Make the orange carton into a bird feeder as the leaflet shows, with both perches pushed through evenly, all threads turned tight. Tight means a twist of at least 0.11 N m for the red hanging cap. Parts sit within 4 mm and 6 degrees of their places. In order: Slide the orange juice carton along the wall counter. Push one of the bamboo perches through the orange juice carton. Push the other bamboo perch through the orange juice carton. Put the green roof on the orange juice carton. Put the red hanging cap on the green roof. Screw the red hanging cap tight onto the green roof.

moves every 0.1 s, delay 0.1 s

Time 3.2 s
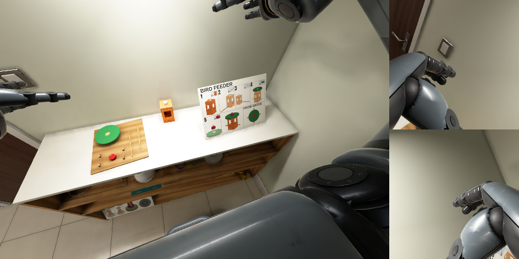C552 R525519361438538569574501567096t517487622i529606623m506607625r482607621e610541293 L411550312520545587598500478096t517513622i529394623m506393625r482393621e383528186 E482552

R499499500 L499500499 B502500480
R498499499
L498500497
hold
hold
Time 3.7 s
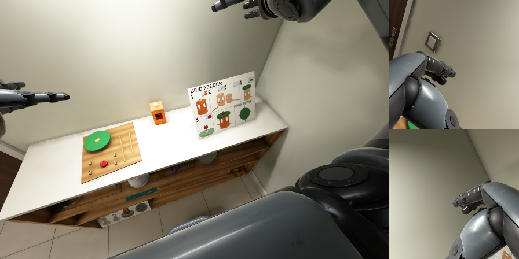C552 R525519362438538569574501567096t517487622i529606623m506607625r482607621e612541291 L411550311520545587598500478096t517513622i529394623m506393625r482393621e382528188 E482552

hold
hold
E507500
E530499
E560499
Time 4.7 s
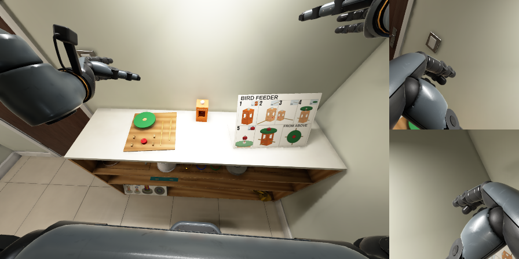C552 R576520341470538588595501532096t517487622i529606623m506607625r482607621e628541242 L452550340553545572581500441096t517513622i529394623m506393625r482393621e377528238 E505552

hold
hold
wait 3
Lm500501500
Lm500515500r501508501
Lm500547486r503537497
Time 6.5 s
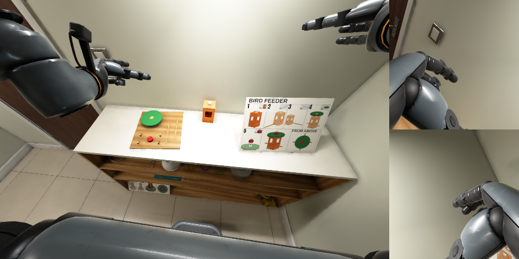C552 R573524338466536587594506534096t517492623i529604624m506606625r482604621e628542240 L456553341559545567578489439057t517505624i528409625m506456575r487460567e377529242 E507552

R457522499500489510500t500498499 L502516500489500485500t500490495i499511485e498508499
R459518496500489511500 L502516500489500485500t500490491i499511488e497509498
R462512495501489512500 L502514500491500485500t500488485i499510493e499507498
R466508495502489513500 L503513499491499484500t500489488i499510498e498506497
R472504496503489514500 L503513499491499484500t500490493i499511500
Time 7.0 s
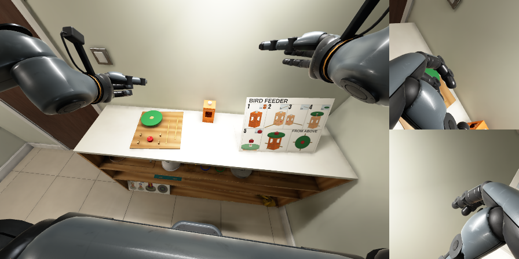C552 R550534336443526578582523552096t517490622i529603625m506604625r482603621e627551249 L458561341570538560571455446029t517487612i526427609m506456575r487460567e376533242 E507552

R478502498503489515500 L503512500491499484500t500491498i499505500
R485501500504489516500 L503512500491499484500t500489499i500504500
R492501503504490516500e496531491 L503511500492500484500t501496499i500505498m500501499r500500499
R497502505503491516500e495533489 L503511500492499484500t500503500i500502500m500501500r500500501e499509497
R499502506503491516500 L503510501493499484500t500499500r500500501
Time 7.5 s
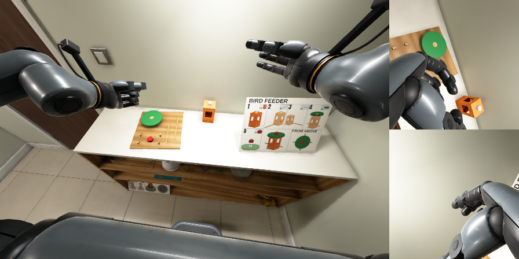C552 R540534336425502566561540568096t517490622i529603625m506604625r482603621e625565249 L460567341579525556554428456011t518475607i525437608m506456574r487460566e375535240 E507552

R501503508503492517500 L503510502493499483500
R503504509503492517500 L502510502493498483500t500496500i500499500
R505506510503492518500 L502509502493498483500t500496499i499504498r500500499
R507507511502493518500 L503508501493498483500t501490496i499511494m500500497r500500497
R507507512501494518500 L502508502494498483500t500499500i500501500m500499500r500500499
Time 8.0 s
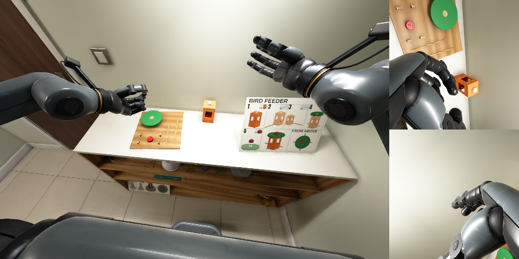C552 R541535340420474554535552578096t517490622i529603625m506604625r482603621e621581243 L461572342582507557529409469007t518472607i525439608m506457575r487460567e375538239 E507552

R506507512501494518500 L502508503494498483500i500495502r500500501
R504507511501494518500 L502508503494497483500m500500502
R504508511501495518500 L501508503493497483500
R505508511500495518500 L500509504493497483500
R505508511499495518500 L500508504494497483500
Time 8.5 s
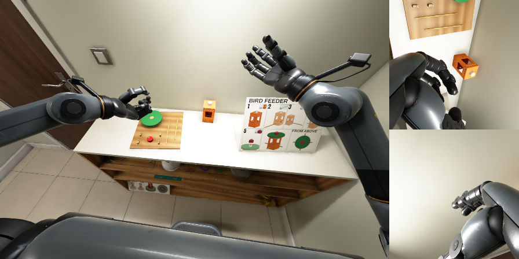C552 R544538346428447545508559581096t517490622i529603625m506604625r482603621e615592240 L462575344578488562500402482008t517471608i525436609m506456575r487460567e374542240 E507552

R504508512499496518500 L500508504494496483500
R503508511498496518500 L500509504494496484500
R503508511498496519500 L500509505494496484500e502530499
R503508511498497518500 L500509505494496483500
R502508511497497518500 L499510505493496484500
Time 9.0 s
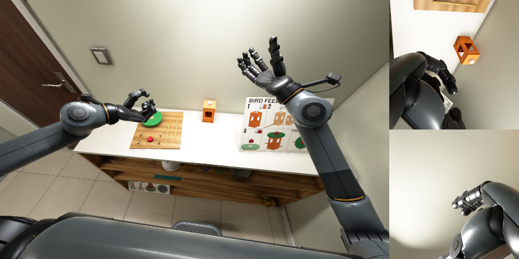C552 R547542353447427543481559578096t517490622i529603625m506604625r482603621e604604241 L462579347566473570470405492009t517472608i525436609m506456575r487460567e374557239 E507552

R502508510496497518500 L499511506493496484500
R502508509495498518500 L499511506493496484500
R502508510494498518500 L500511506492496484500
R501507510494497518500 L499512506492495484500
R501507510494498518500 L499513506492495484500
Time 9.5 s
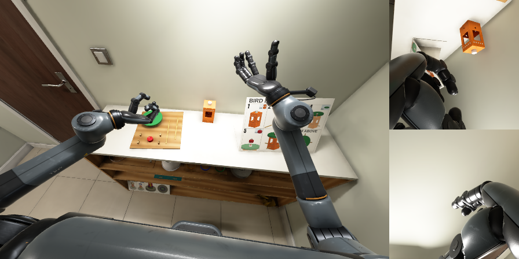C552 R549546358472417548458556572096t517490622i529603625m506604625r482603621e589613243 L461585351551465579443418501009t517472608i525436609m506456575r487460567e378575237 E507552

R501509509494498518500 L499514507491495485500
R501510509493498517500 L499515507491495485500
R500512509492498517500 L499516507491495485500
R499512508492498516500 L500516507491495486500
R499514508491498516500 L501517507490495486500
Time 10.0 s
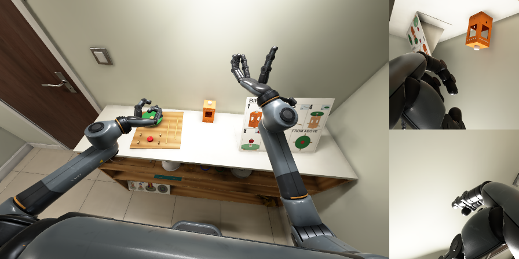C552 R550551364497419558438547563096t517490622i529603625m506604625r482603621e580617244 L459593355533467589421438506009t517472608i525436609m506456575r487460567e385589235 E507552

R499515508490498516500 L500519507490494486500
R499516508489499515500 L500519506489494486500
R499517508489499515500 L501520506489495486500
R498517507489498515500 L503521506489495487500
R497518507489498515500 L503523507488495487500
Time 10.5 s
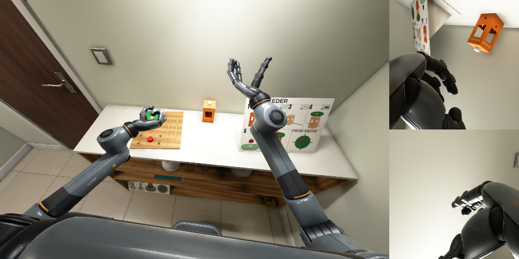C552 R550560369518433572424537553096t517490622i529603625m506604625r482603621e586614245 L459604359516479596407463507009t517472608i525436609m506456575r487460567e392599235 E507552

R496519506488498515500 L503523506487495488500
R495521505488497514500 L503524505487495488500
R493522503487497513500 L504525505487496488500
R492525501487497513500 L505526505486496489500
R491528500486497513500 L506527504485496490500
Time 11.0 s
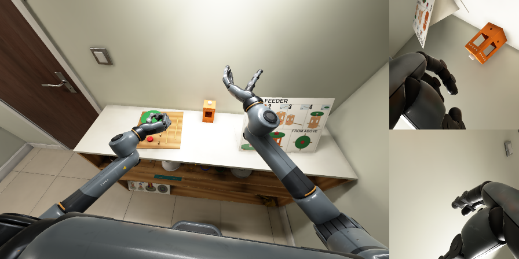C552 R547572372528458586413526542096t517490622i529603625m506604625r482603621e594609247 L461618362505500600401487505009t517472608i525436609m506456575r487460567e398605236 E507552

R489529499486497512500 L507528503485496490500
R488529499486497511500 L508528502485496490500
R489530499485496511500 L508529502485496491500
R489529499485496512500 L508528502484497492500
R489529500485496511500 L508527503484497492500
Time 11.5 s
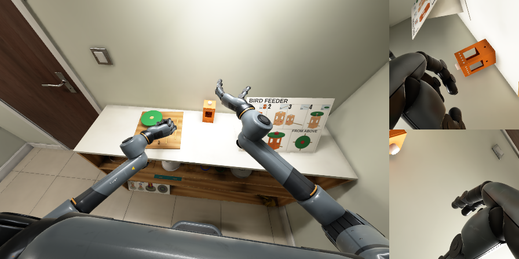C552 R541589371529489595406516530096t517490622i529603625m506604625r482603621e598606248 L464635364499528596400505498009t517472608i525436609m506456575r487460567e401607240 E507552

R488530503485497510500 L507527504483497493500
R488530506485497509500 L506526505483498494500
R488530509485497508500 L505525506482499494500
R488530512484497507500 L504524507482499495500
R487530514484497506500 L503523508482499496500
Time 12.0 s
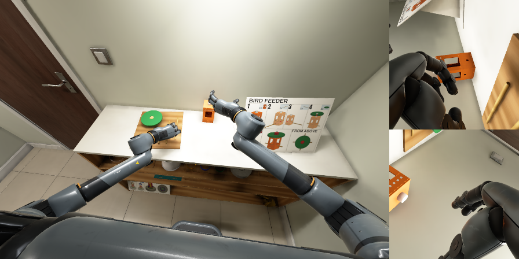C552 R535607374523520595403506522096t517490622i529603625m506604625r482603621e600602254 L468650366501556583402516490009t517472608i525436609m506456575r487460567e398603252 E507552

R486530516484497505500 L503523508482499496500
R486530517484497504500 L503523508482499496500
R486530518484497504500 L503523508482499496500
R486530518484498505500 L501517507486499497500
R485530518483498505500 L500508504493500498500
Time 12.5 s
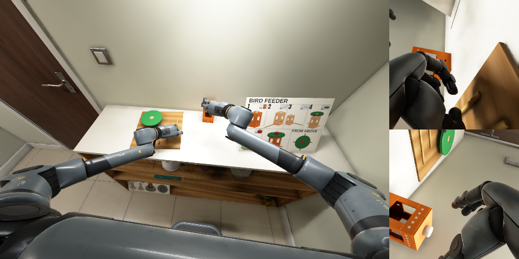C552 R526625383515549586401503516096t517490623i529603625m506604625r482603621e599593269 L469664369504580561404519481009t517472608i525436609m506456575r487460567e397592272 E507552

R485530517483497504500
R485529517484497504500 L500499498499500500500
R489522513488498504500
R496510507494499502500
L501500500
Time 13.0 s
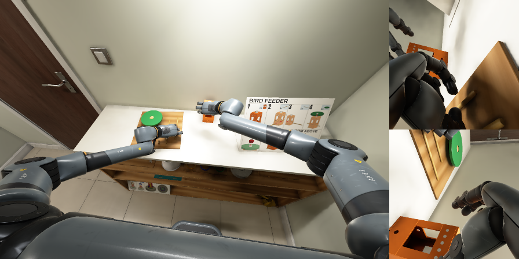C552 R519640391508570571401500511096t517490623i529603625m506604625r482603621e590580286 L469665370505582557404519480009t517472608i525436609m506456575r487460567e397588276 E507552

hold
hold
hold
R499497506500501500500 L503504500
R499494513500502500500 L507508500
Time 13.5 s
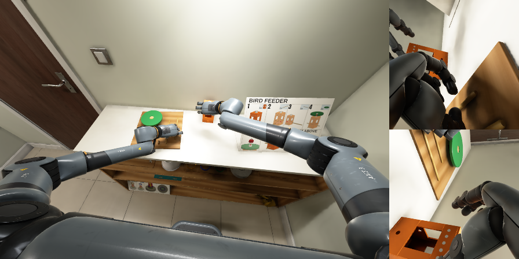C552 R519640391508570571401500511096t517490623i529603625m506604625r482603621e589579287 L469665370505582557404519481009t517472608i525436609m506456575r487460567e397588277 E507552

R500498517 L506509500
R501503516 L502509501
R502506515 L500508500
R501507514 L499508500
R502507515
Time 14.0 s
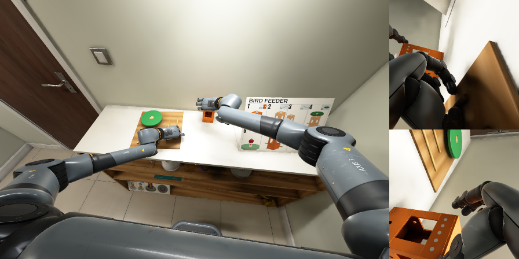C552 R519641399509570570401500512096t517490622i529603625m506604625r482603621e583575292 L471669370505582557404519481008t517471607i525436609m506456575r487460567e400592277 E507552

R502508514
R501505510 L500505500
Lt502502502
hold
hold
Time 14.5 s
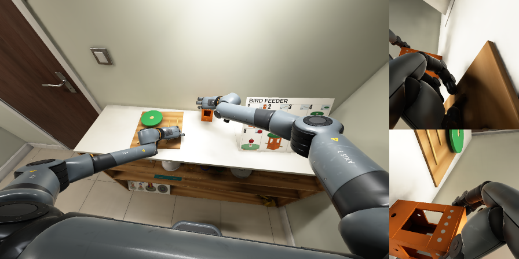C552 R520643404509570570401500512096t517490622i529603625m506604625r482603621e576570297 L471669370505582557404519481008t516470606i525436609m506456575r487460567e400592277 E507552

Lt503502503
hold
R501502502 Lt503502503
hold
R500501502 Lt504503502
hold
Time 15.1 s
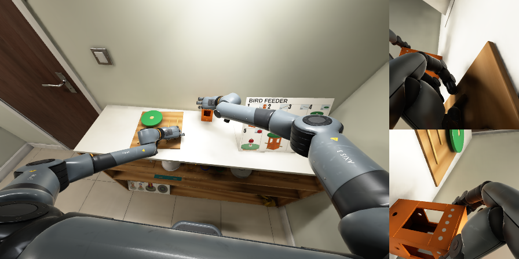C552 R520644404509570570401500512096t517490622i529603625m506604625r482603621e575569297 L471669370504582557404519481008t516470607i526436609m506456575r487460567e400592277 E507552

hold
Rt500503501i500497500m500498500r500497500 L499504500
Rt500509501i499491500m500492500r501492500 L499502499
Rt500512501i499488500m500489500r501488500 L500500499t503503502
Ri499489500m500489500r501488500 L500499497t503503502
Rt500495500i500502500r501488500 L499499494
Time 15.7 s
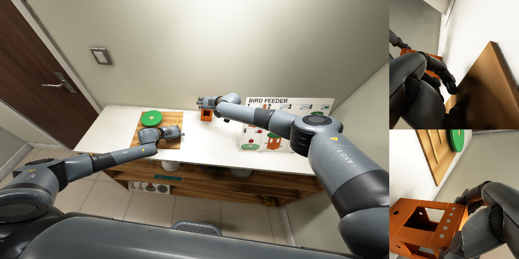C552 R520644404509571570401500512084t516496623i528595625m506596625r483595621e575569297 L471669370504582557404519481009t518472608i526436609m506456575r487460567e399591277 E507552

Rt500500501i500496501m500499500r500499500 L499500493
Rt500510501i499491500m500497500r500501500 L499503495t500501500
Rt501521502i499485500m500496500r500501500 L499505497
Rt500495499i500502500m500498500r500498500 L499505499500499500500t500500499
Rt500493499i500499500r500496500 Lt501500500
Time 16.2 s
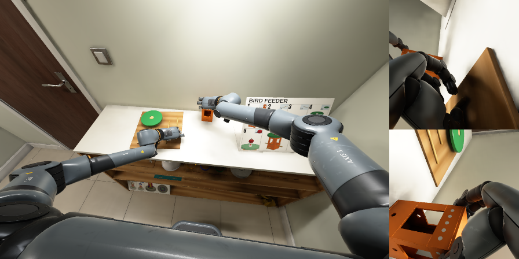C552 R520644404509570570401500512069t517504625i527589625m506590625r484588621e575569297 L471668368505582557404519481010t518473608i526436609m506456575r487460567e399592275 E507552

Rt500502500i500495500m500498500
Rt501515501i499490500m500495499 Lt501500501
Rt501519501i499489500m500494499 Lt500498500i500503500
Ri499488499m500494499r500499500 Lt500496500i500505500
Ri499487499m500493499r500498500 Lt500496500
